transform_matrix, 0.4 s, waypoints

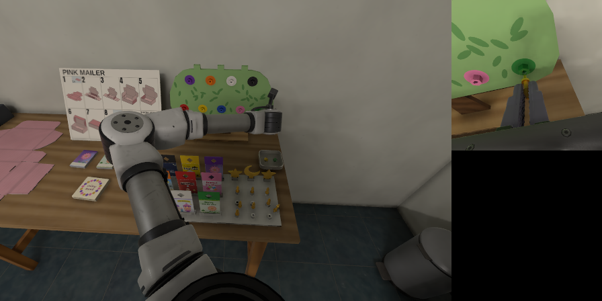R 905 -115 903, 86 -2 -50, -3 -100 0, 8. Base. Camera 252 2 1342, 72 2 -69, 3 -100 0
matrix: 0.504 -0.027 0.863 0.905 -0.012 -1.000 -0.025 -0.115 0.864 0.002 -0.504 0.903; gripper: 0.008
base: 0.000 0.000 0.000

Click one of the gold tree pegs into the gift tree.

matrix: 0.505 -0.011 0.863 0.912 -0.003 -1.000 -0.010 -0.114 0.863 0.002 -0.505 0.903; gripper: 0.000
